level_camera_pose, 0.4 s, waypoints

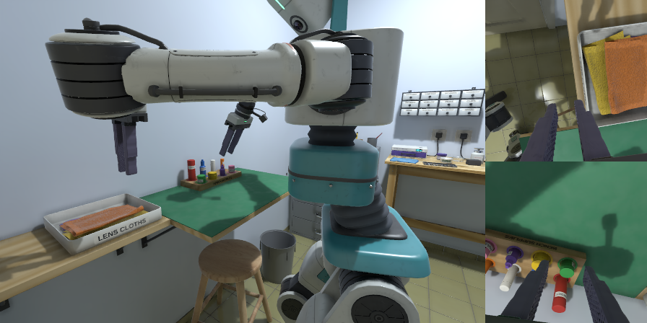R -67 160 949, -39 90 21, -48 0 -87, 50. L -285 133 552, -6 100 4, -80 -7 60, 25. Base. Camera 336, 0 21 98, 100 1 0
R483540487461590521452500413050 L429533388494600504420493560025 B500500500

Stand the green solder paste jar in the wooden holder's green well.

R486539486463591521451500413050
